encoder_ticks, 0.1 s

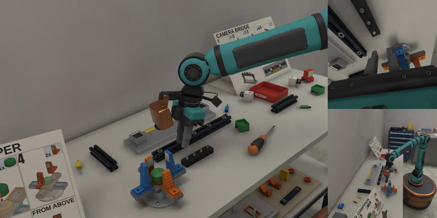R joints -46 3 103 10 63 -39, 493 503 106, 3 25 -97, -99 15 1, 22. Camera -116 944 620, 75 -47 -47, -57 -81 -9
1520,2081,3219,2159,2763,1609,22

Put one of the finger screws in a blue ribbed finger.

1510,2125,3202,2052,2855,1707,22
